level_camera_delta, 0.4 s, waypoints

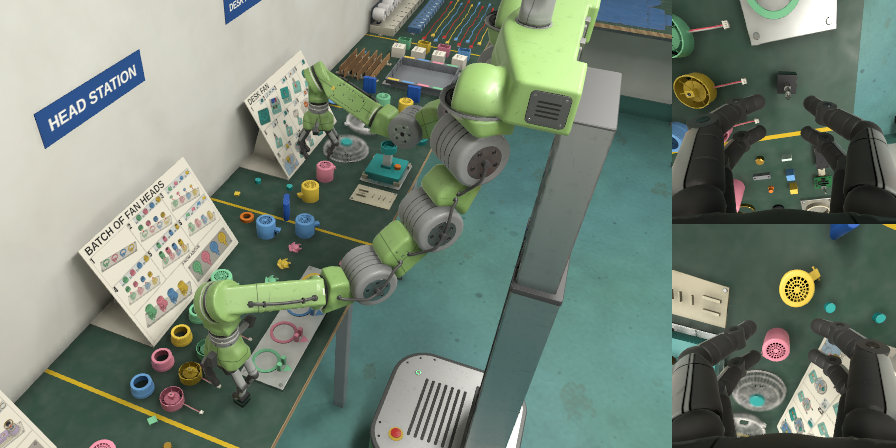R -28 1046 1606, 0 100 0, -100 0 6, 53, tips 18 -35 147, 18 35 147, -18 34 147, -18 -35 147. L -196 1105 788, 1 100 0, 83 -1 -55, 38, tips 18 27 146, 18 -27 147, -18 -27 146, -18 27 146. Base. Camera 1197, 2 64 77, 100 -3 0

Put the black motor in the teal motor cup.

R500500500500500500499t500500500i500500500m500500500r500500500 L505564500500500500501t500500500i500500499m500499500r500500500 B500500500
